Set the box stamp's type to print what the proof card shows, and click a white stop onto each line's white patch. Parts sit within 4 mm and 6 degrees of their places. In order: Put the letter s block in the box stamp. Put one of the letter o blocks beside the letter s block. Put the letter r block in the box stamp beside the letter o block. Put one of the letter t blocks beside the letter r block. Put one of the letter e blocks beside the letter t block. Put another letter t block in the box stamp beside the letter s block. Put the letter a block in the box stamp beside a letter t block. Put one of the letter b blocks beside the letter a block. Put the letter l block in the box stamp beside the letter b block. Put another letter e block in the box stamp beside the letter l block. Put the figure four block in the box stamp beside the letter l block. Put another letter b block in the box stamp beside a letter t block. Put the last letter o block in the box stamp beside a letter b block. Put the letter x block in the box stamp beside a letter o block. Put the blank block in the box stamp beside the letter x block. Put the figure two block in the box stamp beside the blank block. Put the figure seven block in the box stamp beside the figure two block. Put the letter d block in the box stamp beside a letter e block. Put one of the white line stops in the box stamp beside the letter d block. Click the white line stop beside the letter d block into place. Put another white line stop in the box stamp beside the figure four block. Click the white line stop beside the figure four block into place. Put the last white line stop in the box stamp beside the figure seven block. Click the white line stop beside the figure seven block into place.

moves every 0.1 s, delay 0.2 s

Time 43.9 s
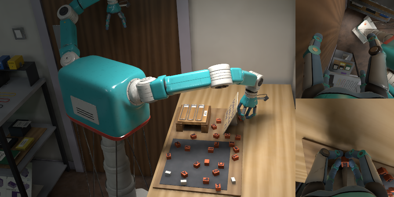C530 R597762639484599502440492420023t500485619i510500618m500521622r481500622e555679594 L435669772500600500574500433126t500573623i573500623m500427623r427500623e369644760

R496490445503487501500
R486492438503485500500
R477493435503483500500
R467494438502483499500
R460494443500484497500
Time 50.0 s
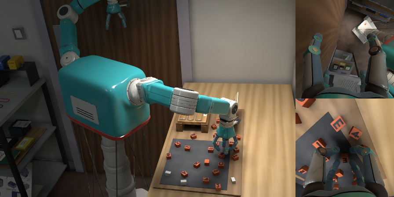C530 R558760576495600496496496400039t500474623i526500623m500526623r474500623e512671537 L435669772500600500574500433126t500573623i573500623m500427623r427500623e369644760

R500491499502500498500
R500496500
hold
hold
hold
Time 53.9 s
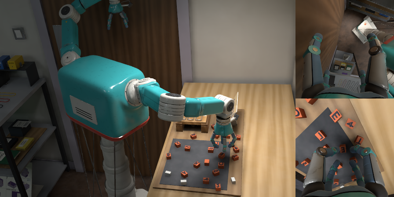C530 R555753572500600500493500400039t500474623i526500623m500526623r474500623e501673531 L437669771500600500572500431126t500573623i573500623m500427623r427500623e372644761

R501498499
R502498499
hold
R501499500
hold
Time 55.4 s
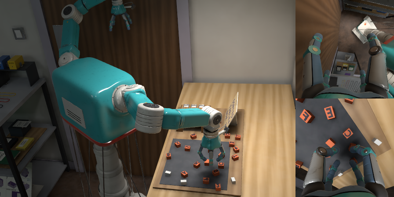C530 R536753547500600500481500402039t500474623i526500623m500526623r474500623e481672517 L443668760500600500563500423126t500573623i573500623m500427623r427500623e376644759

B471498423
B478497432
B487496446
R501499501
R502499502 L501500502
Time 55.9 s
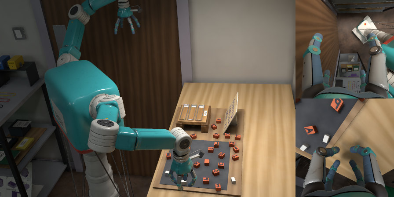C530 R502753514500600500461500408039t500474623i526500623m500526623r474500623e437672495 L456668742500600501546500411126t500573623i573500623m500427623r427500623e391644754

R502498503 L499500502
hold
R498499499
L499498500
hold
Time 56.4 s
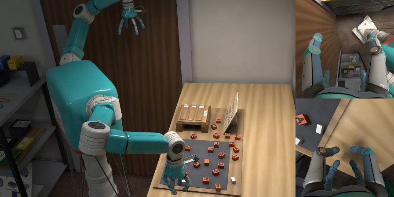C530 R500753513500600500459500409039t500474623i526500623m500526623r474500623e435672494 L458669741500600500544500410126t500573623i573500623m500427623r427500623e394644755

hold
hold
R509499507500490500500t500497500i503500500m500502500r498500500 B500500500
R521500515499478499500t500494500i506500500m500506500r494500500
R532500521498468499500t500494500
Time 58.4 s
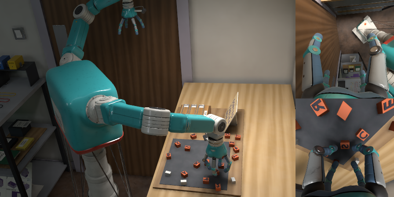C530 R544758541503600492591494459051t500468623i532500623m500532623r468500623e486673512 L458669742500600500544500410126t500573623i573500623m500427623r427500623e394644755

hold
R500502500
R500507500
R500510500
R500510499
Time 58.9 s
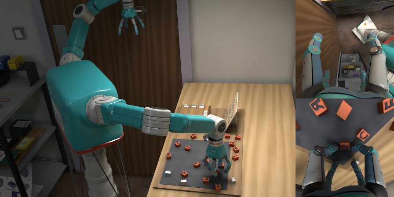C530 R544759541503600492591494459051t500468623i532500623m500532623r468500623e486673512 L458669742500600500544500410126t500573623i573500623m500427623r427500623e394644755

R499507499
R499505500t500504500i495500500m500496500r504500500
Rt500511500i489500500m500489500r511500500
R500501499t500504499i494500498m500495499r505500499
Rt500502500i497500500m500498500r502500500
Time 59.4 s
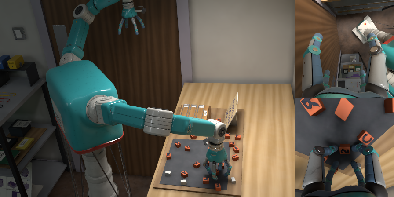C530 R544764541503600492591494459048t500470623i530500623m500531623r469500623e488675513 L458669741500600500544500410126t500573623i573500623m500427623r427500623e394644755

Rt500501500i499500500m500497500r502500500
Rt500505499i494500499m500494499r505500499
Rt500508498i488500496m500489497r511500497
R499498500t500510496i486500494m500487495r513500495
R499495500m500491496
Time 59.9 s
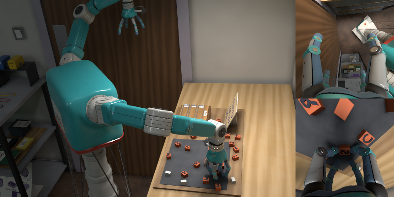C530 R544765541503600492591494459034t500475623i524500623m500523623r477500622e488675514 L458669742500600500544500410126t500573623i573500623m500427623r427500623e394644755

R500492500t500510496i487500495m500494497
R500489500t500509497
R498486502m500499500r501500500
R493480514500501500500
R489475530500504500500
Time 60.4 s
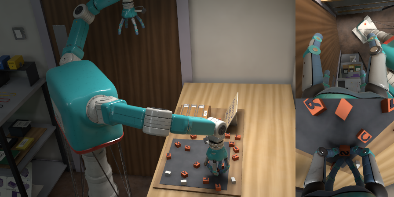C530 R544761542503600492591494459022t500477623i522500622m500512618r488500618e487674513 L459669742500600500544500410126t500573623i573500623m500427623r427500623e394644755

R487475545500507501500
R487478557500510501500e517491521
R488481565500513501500e524490531
R489484568500515500500e527492538
R490487569500515500500e527493544
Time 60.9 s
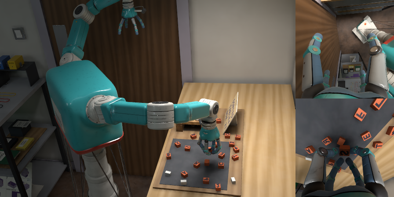C530 R539750564501600492585494448022t500477623i522500622m500512618r488500618e490671517 L458669741500600500544500410126t500573623i573500623m500427623r427500623e394644755

R491489568500516500500e526494551
R493490569499516500500
R493491569499515499500
R493494564500513499500
R494496557500511500500
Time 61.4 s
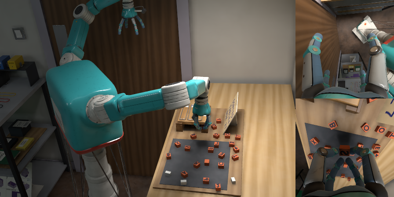C530 R536744603499600490567494426022t500477623i522500622m500512618r488500618e506667542 L459669742500600500544500410126t500573623i573500623m500427623r427500623e394644755

R496499544500509500500
R497501529500506499500
R498501513
R499499503i488499495
hold
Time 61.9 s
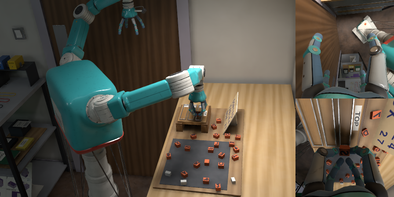C530 R534743627498599490553493416022t500477623i522500622m500512618r488500618e512669567 L459669742500600500544500410126t500573623i573500623m500427623r427500623e394644755

hold
hold
R500500500503499500500i488499496e499497497
R501501500506499500500e500500493
R501503500507499501500
R500505500506499501500
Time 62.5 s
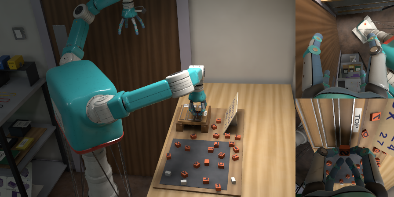C530 R535744628498600492554494416022t500477623i522500622m500512618r488500618e511669567 L459669742500600500544500410126t500573623i573500623m500427623r427500623e394644755

R500507500t500509496i488499495
R499509500
R499508499i488499495
R499506498i488499495
R499504498i488499495
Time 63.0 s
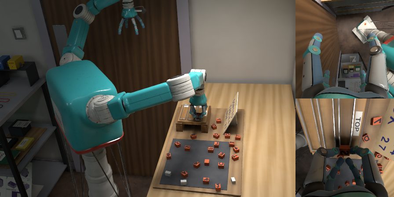C530 R535748628497600500555501416022t500477623i522500623m500512618r488500618e512672564 L459669742500600500544500410126t500573623i573500623m500427623r427500623e394644755

R499503498i488499495
Ri488499495
Ri488499495
R499499499i488499495
Ri488499495
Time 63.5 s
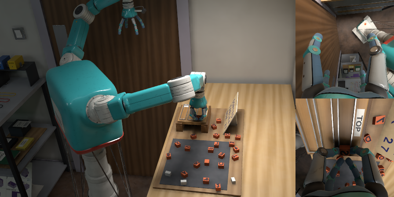C530 R535750627498600500555501416022t500477623i522500623m500512618r488500618e512672564 L458669742500600500544500410126t500573623i573500623m500427623r427500623e394644755

R499499499t500507498i491499497
R499499498t500502499i497500499
R499499497t500499500i501500500m500501500r499500500
R499499498t500498500i502500500m500502500r498500500
Rt500497500i503500500m500504501r496500501
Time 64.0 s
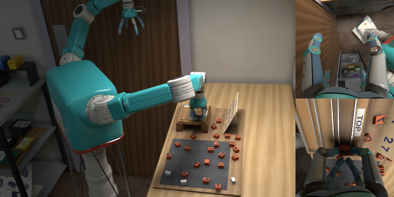C530 R535750627498600500555501416022t500476623i522500623m500512618r488500618e512672563 L458669742500600500544500410126t500573623i573500623m500427623r427500623e394644755

R499497499i503500500m500504501r496500501
R499494500t500498499i503500500
R500489500m500502500r498500500
R501486498500501500500t500498500i504500500m500507501r493500501
R507485490500505500500t500496501i505500501m500512503r488500503
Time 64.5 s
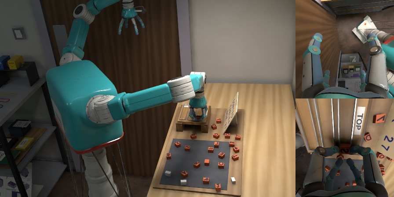C530 R535749627497600500555501416030t500472623i526500623m500516619r484500619e512671563 L459669742500600500544500410126t500573623i573500623m500427623r427500623e394644755

R514486481500510501500i505500500m500513503r487500503
R519492475500516502500m500510503r490500503
R522500472499519502500i502500500m500507502r493500502
R523510474497520501500m500504501
R521519477496521500500e502508499
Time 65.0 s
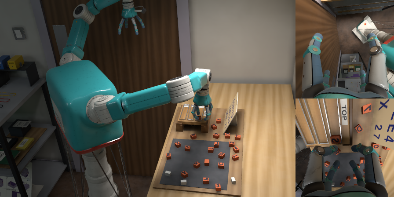C530 R541744618495600500538502408047t500468623i531500623m500529622r471500622e511671556 L458669741500600500544500410126t500573623i573500623m500427623r427500623e394644755

R517524483496519500500e504510506
R513525488496516499500
R506522494496511499500
R501516499498506499500
R499508501
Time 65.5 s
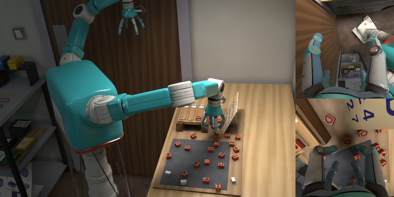C530 R551755608494600495505495400050t500468623i532500623m500532623r468500623e512676558 L459669742500600500544500410126t500573623i573500623m500427623r427500623e394644755

hold
R499499500500500500500
hold
hold
hold
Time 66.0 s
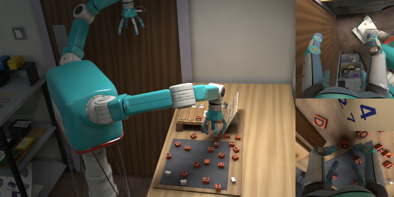C530 R551759608494600494501494400050t500468623i532500623m500532623r468500623e513678558 L458669742500600500544500410126t500573623i573500623m500427623r427500623e394644755

hold
R499498499
hold
hold
R499498500
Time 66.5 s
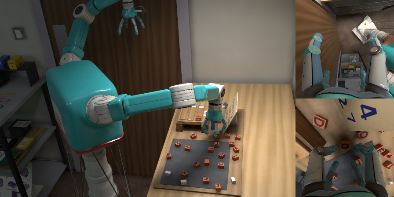C530 R551759608494600494501494400050t500468623i532500623m500532623r468500623e513677558 L459669742500600500544500410126t500573623i573500623m500427623r427500623e394644755

hold
hold
R499500500
R500502500
R500505499
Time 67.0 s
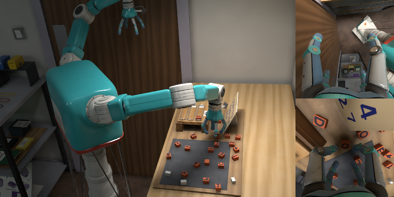C530 R551759608494600494501494400050t500468623i532500623m500532623r468500623e513677558 L459669742500600500544500410126t500573623i573500623m500427623r427500623e394644755

R500507499
R499508499
R499507500
R499505500
R499503500t500505500i496500500m500496500r504500500
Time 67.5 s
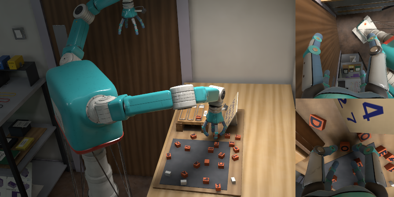C530 R551762608494600494501494400050t500468623i532500623m500532623r468500623e513679559 L459669742500600500544500410126t500573623i573500623m500427623r427500623e394644755

R499502499t500509500i491500500m500492500r508500500
Rt500505499i494500499m500494499r506500499
Rt500503500i497500500m500498500r503500500
Rt500504500i495500500m500495500r505500500
hold
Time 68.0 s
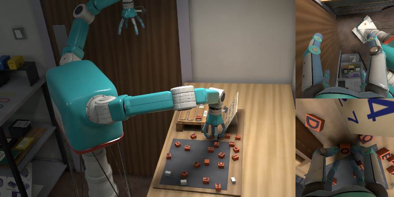C530 R551765608494600494501494400039t500475623i526500623m500527623r474500623e513681559 L459669742500600500544500410126t500573623i573500623m500427623r427500623e394644755

Rt500501500i499500500
R500498500t500503499i495500498m500497499r503500499
R500496500499500500500t500507497i490500496m500493497r507500497
R500493501t500510496i486500494m500490495r511500495
R499489500
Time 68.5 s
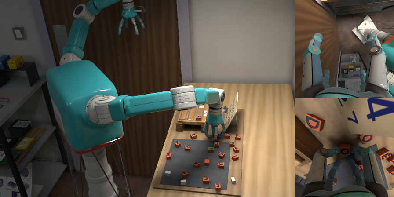C530 R551765608494600494501494400033t500476624i525500624m500522623r478500623e513681559 L459669742500600500544500410126t500573623i573500623m500427623r427500623e394644755

R499486500500502500500t500510496i486500495m500493497r507500497
R498481503500512499500
R496477507500523498500m500498500
R493475512500534498500
R492474516501542498500m500501501r499500501e496481506
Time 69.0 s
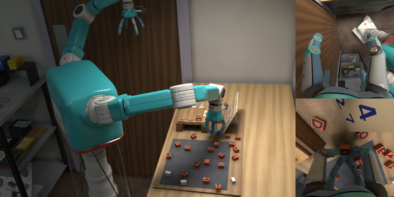C530 R551759609494600494494493400020t500478623i523500623m500511618r489500618e513678559 L459669741500600500544500410126t500573623i573500623m500427623r427500623e394644755

R491474520501548497500t500508497i488500495
R489476523501553498500i488500496m500502501r498500501
R489479526501555499500t500507497i489500496m500503501r497500501
R489482528501555499500i490500496m500503501r497500501
R489486528501554499500t500506498i491500497m500503501r497500501
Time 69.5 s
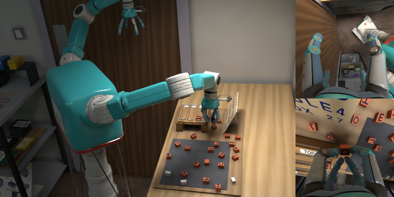C530 R546745620495600500417496444021t500478623i523500623m500512619r488500619e510666564 L458669742500600500544500410126t500573623i573500623m500427623r427500623e394644755

R488490528502554500500t500507497i490500496m500501500r499500500e494485520
R489493526503554501500t500508497i488500496m500499500r501500500e493485520
R490496523503552501500m500498499r502500499
R490502518502546501500t500509497i487500495m500497499r503500499
R491506513502539502500m500498499r502500499
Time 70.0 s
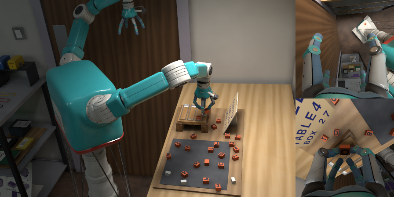C530 R542739634499600507405497532023t500478623i524500623m500514620r486500620e508660572 L458669742500600500544500410126t500573623i573500623m500427623r427500623e394644755

R493507507502529501500t500508497i488500495m500499500r501500500
R496506503502519501500t500507497i489500496m500502501r498500501
R497504500501510500500t500505498i491500497m500504502r496500502
R499501499500503500500t500504498i493500498m500505502r495500502
Ri494500498m500505502r495500502
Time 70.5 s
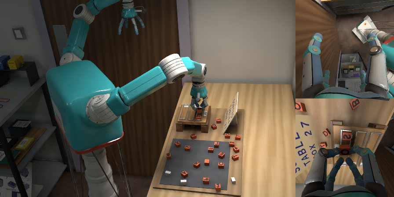C530 R538743641502599511444492582021t500478623i524500623m500512619r488500619e506657578 L458669742500600500544500410126t500573623i573500623m500427623r427500623e394644755

Rm500503501r497500501
Rt500506498i491501497m500499500r501500500
Rt500508497i487501495m500495498r505500498
Rt500510496i485501494m500493497r507500497
Rt500509496i486501494m500495497r505500497
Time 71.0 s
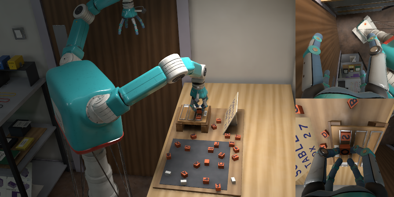C530 R538743641502599511446492584027t500478623i524500623m500517621r483500621e506657579 L459669742500600500544500410126t500573623i573500623m500427623r427500623e394644755

Rt500508497i488501495m500499499r501500499
R499499499499502500500t500507498i490501496m500502501r498500501
R498501498499503500500t500506498m500503502r497500502
R498503498499502500500i490501496
R499505498499502501500i491501497m500502501r498500501
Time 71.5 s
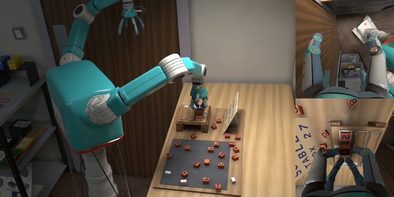C530 R538743641502599510447493585021t500478623i524500623m500512619r488500619e506657579 L459669742500600500544500410126t500573623i573500623m500427623r427500623e394644755

R499507498t500505498i492501497m500503501r497500501
R499508499i493501498m500504501r496500501
R499507499t500504498i494501498
R499505499t500505498i493501497
R499504498t500506497i490501496m500498499r502500499
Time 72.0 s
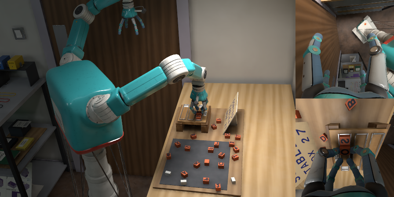C530 R538748640501600509450493586026t500478623i524500623m500517621r484500621e507659580 L459669742500600500544500410126t500573623i573500623m500427623r427500623e394644755

R499503497t500509497i486501495m500494498r506500498
Rt500510496i486501494m500493497r507500497
Ri486501494
Ri486501495m500498499
Rt500508497i488501495m500501500r499500500
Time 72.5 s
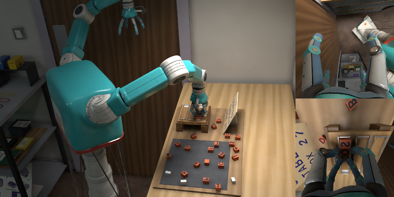C530 R538750640501600509450493586021t500478623i523500623m500513619r488500619e508660580 L459669742500600500544500410126t500573623i573500623m500427623r427500623e394644755

Rt500506498i491501497
R499498500t500502499i497500499m500501500r499500500
Rt500499500i501500500
R499498500t500498500i502500500m500501500r498500500
Rt500497500i503500500m500503501r497500501
R499496500t500496500i504500500m500505501r495500501
R499494500t500495500i505500500m500510503r490500503
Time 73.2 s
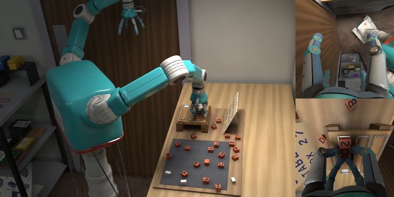C530 R538750640501600509450493586024t500475623i526500623m500513619r487500618e507660580 L459669742500600500544500410126t500573623i573500623m500427623r427500623e394644755

R499490500t500497500i503500500m500511503r489500503
R499486497500499500500t500498500m500511503r489500503
R497484487501495500500t500496500i503500500m500511502r489500502
R494484474502489501500r491500502
R491489460502484502500m500506501r494500501
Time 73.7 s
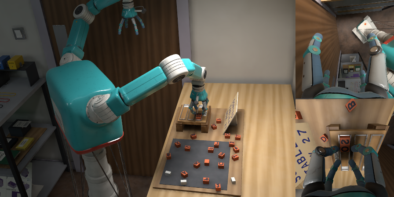C530 R537744638501600509447493584043t500470623i530500623m500526622r474500622e506657576 L459669742500600500544500410126t500573623i573500623m500427623r427500623e394644755

R489495449503480502500
R489502440504476502500
R488507434504474503500
R487511432504472503500
R487514432505471502500e481523435
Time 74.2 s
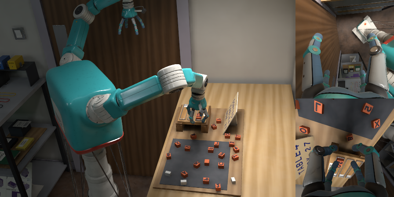C530 R531744609493599514419486557051t500468623i533500623m500532623r468500623e503657546 L459669742500600500544500410126t500573623i573500623m500427623r427500623e394644755

R488515433505472501500e477523442
R489516435505474501500e474518452
R490516443505477501500e475514462
R491515451505480501500e479512472
R494513464504486500500e485508482
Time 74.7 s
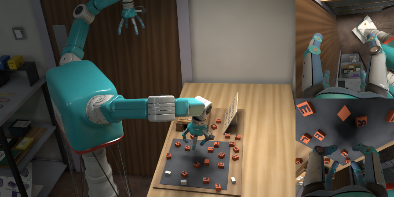C530 R523753574483597518402481510051t500468623i533500623m500532623r468500623e489668517 L458669741500600500544500410126t500573623i573500623m500427623r427500623e394644755

R497510477503491500500e491509488
R498504489501495500500e496506494
hold
hold
R500499500
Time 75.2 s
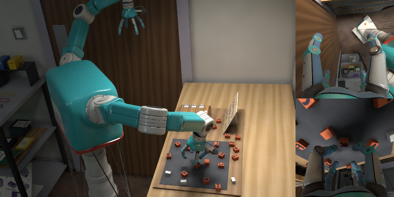C530 R521757563480596519402481493051t500468623i533500623m500532623r468500623e484671511 L458669741500600500544500410126t500573623i573500623m500427623r427500623e394644755

hold
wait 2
R500501500500501500500
R501504500
R501506500500501500500
R501508500500502500500
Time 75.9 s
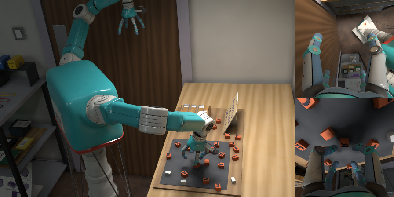C530 R521759563480596519402481494051t500468623i533500623m500532623r468500623e484671512 L458669742500600500544500410126t500573623i573500623m500427623r427500623e394644755

R500508500
R499507500
R499505500
R500504500t500505500i495500500m500496500r504500500
R500502500t500509500i491500500m500491500r508500500
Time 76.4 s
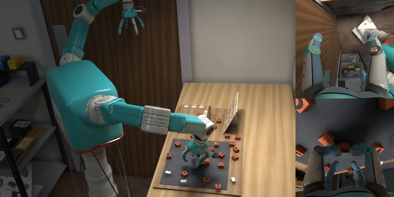C530 R522763563480596519402480496051t500468623i533500623m500532623r468500623e486672513 L458669742500600500544500410126t500573623i573500623m500427623r427500623e394644755

Rt500505498i493500498m500494498r506500498
Rt500503500i497500500m500497500r503500500
Rt500505500i495500500m500495500r504500500
Rt500503501i496500501m500497501
Ri498500500m500496500r504500500
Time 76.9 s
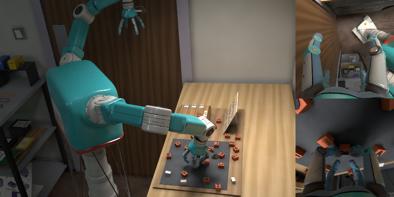C530 R522764563480596519402480496038t500475623i526500623m500526623r474500623e487672513 L458669742500600500544500410126t500573623i573500623m500427623r427500623e394644755

Rt500502499i496500498m500498499r502500499
Rt500506497i491500496m500493497r506500497
Rt500510496i486500494m500489495r511500495
hold
Rt500510496i487500495m500493497
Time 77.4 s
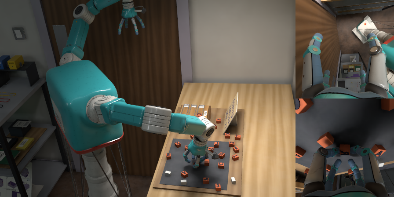C530 R522764563480596519402480496029t500477623i524500623m500519622r480500621e487672513 L458669742500600500544500410126t500573623i573500623m500427623r427500623e394644755

Rr503500499
hold
hold
R499497499
R499494499
R499489499
